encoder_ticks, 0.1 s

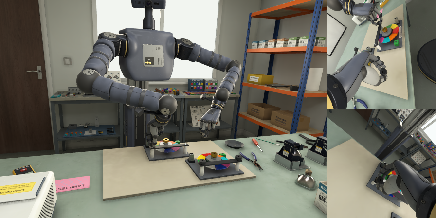R joints 59 29 -83 83 96 -97 -117, 407 -131 82, 0 -2 -100, -99 14 0, 19, tips 15 30 124, 23 64 125, 6 64 125, -10 43 56, -22 42 51. L joints 56 62 -93 114 75 -32 -24, 394 172 75, 0 0 -100, -31 95 0, 18, tips 15 -29 124, 23 -62 126, 6 -62 126, -10 -42 57, -22 -41 51. Torso joints 777. Base. Camera 1148 -489 444, -85 47 -24, 47 88 3
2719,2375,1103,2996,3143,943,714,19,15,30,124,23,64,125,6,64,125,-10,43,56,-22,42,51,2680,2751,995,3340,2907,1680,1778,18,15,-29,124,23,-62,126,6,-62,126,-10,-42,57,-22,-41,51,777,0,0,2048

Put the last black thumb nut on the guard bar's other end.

2719,2374,1102,2995,3143,944,713,3,16,39,122,23,59,124,6,59,124,-10,43,56,-21,41,51,2557,2713,1142,3400,2629,1592,2133,4,16,-42,121,22,-56,123,6,-55,124,-10,-42,56,-21,-41,51,778,0,0,2048
